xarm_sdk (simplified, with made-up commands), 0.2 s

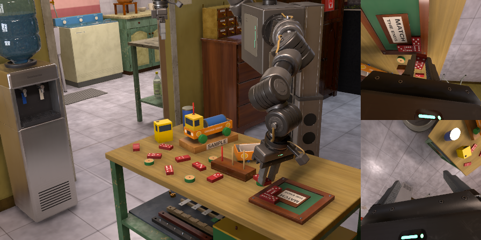R 517 -98 393, 0 0 -100, 0 100 0, 110. L 294 781 92, 11 -28 -95, 93 38 0, 25. Base. Camera 624 1819 666, -8 -94 -34, -99 10 -5
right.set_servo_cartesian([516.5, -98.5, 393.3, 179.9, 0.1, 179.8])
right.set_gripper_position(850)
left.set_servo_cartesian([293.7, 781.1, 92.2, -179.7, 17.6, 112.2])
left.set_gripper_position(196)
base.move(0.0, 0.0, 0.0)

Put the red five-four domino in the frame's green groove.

right.set_servo_cartesian([516.6, -98.7, 394.2, 179.9, 0.1, 179.8])
left.set_servo_cartesian([259.6, 810.8, 76.9, -180.2, 17.2, 120.9])
left.set_gripper_position(2)
